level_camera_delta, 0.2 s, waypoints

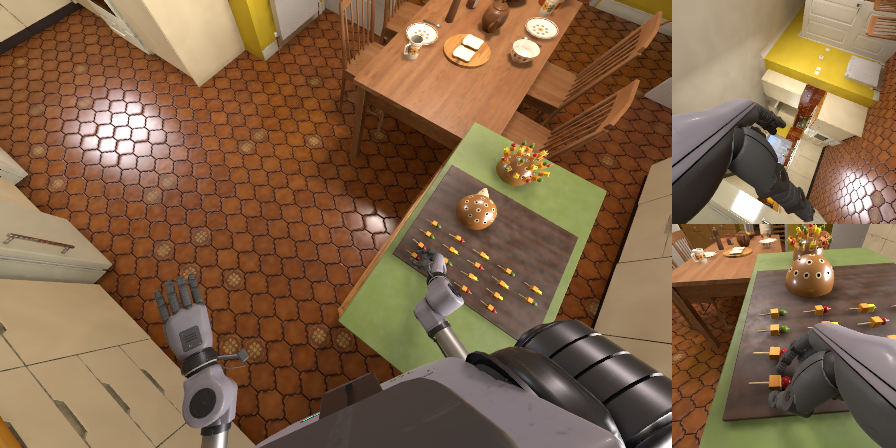R 297 817 144, -43 82 39, 82 17 54, 15, tips 15 25 125, 22 66 126, 5 43 74, -11 40 66, -27 38 59. L -355 580 -4, -63 61 49, -1 62 -78, 96, tips 15 12 123, 26 -105 124, 5 -106 125, -16 -106 122, -40 -102 103. Base. Camera 840, 0 95 31, 100 0 0

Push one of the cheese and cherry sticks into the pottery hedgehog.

R501499500500500500492t501508499i499494498m500500499r500500499l500500499 L500500500m500500500 B500500500
